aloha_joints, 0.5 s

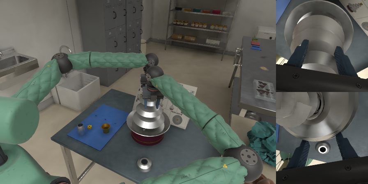R joints 101 50 -82 113 -81 98 -146, 709 -200 278, 8 5 -100, 50 -86 0, 55. L joints 108 11 -97 77 113 -91 -85, 826 -133 277, -8 -5 -100, 51 -86 0, 54. Torso joints 477. Base. Camera -51 -490 885, 76 37 -54, 46 -89 3
[1.888, 0.200, -1.687, 1.337, 1.970, -1.580, -1.488, 0.49, 1.755, 0.869, -1.430, 1.968, -1.410, 1.704, -2.548, 0.50, 0.477, 0.000, 0.000, 0.000]

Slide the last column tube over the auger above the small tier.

[1.889, 0.240, -1.707, 1.339, 1.978, -1.576, -1.530, 0.49, 1.752, 0.947, -1.442, 2.081, -1.408, 1.677, -2.513, 0.13, 0.476, 0.000, 0.000, 0.000]
